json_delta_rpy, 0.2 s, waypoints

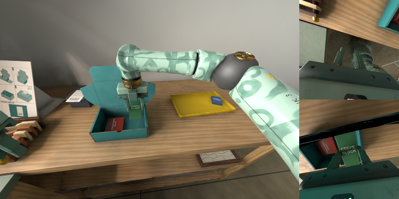R 542 -6 114, -1 0 -100, -6 -100 0, 50. L 378 307 169, -1 0 -100, 0 -100 0, 29. Base. Head -10 39. Camera 214 -14 425, 77 -13 -63, -17 -99 0

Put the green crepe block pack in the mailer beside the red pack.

{"right": {"position": {"x": 1.4, "y": 11.2, "z": -1.6}, "rotation": {"roll": 0.5, "pitch": 0.0, "yaw": -0.5}, "grip": 0.41}, "left": {"position": {"x": -0.1, "y": -0.2, "z": 0.0}, "rotation": {"roll": -0.1, "pitch": 0.0, "yaw": 0.0}}}
